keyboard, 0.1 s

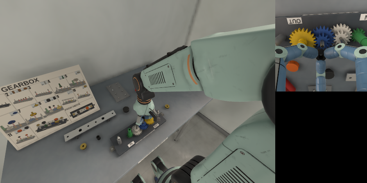R 28 485 298, 0 100 1, -100 0 -5, 13, tips 0 -15 132, 12 7 132, -12 6 131. Base. Camera 569, 0 69 72, 100 0 0

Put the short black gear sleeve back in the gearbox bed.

> f3 s1 x13
